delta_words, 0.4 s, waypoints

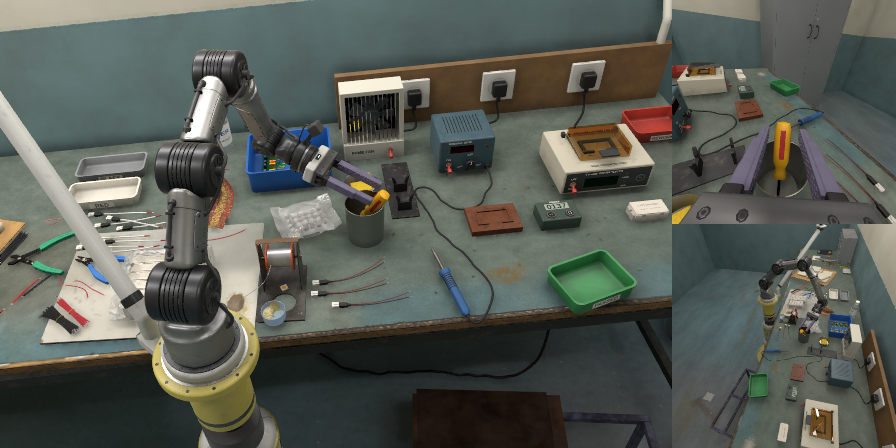R 12 811 958, 87 34 -37, -39 0 -92, 42. Camera 942, -5 68 73, 100 7 0

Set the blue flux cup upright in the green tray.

R left 64 up 32 near 18 tipaway 2 tipleft 4 open 22
